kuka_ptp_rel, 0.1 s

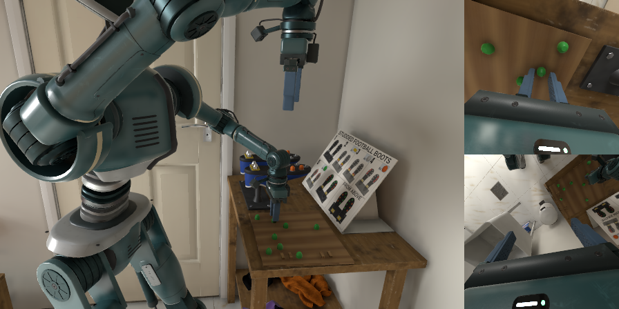R joints 129 2 -97 71 128 -97 69, 413 52 487, 0 0 -100, 0 100 0, 110. L joints 17 65 -42 107 60 -76 57, 357 360 35, 0 0 -100, -39 92 0, 28. Torso joints 438. Base. Camera 475 -613 583, -26 91 -32, 96 28 2

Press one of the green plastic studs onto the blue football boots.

L: PTP_REL {A1 -0.08, A2 -0.30, A3 -0.14, A4 -0.44, A5 -0.25, A6 0.25, A7 -0.17}
